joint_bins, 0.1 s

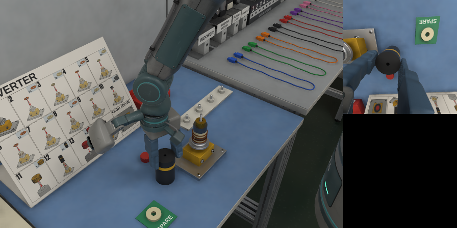R joints -7 54 100 0 26 45, 579 65 79, 0 0 -100, 62 78 0, 53. Torso joints 337. Base. Camera 334 632 748, 26 -73 -64, -94 -34 1

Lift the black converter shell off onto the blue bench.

128 128 128 128 127 128 125 128 128 128 128
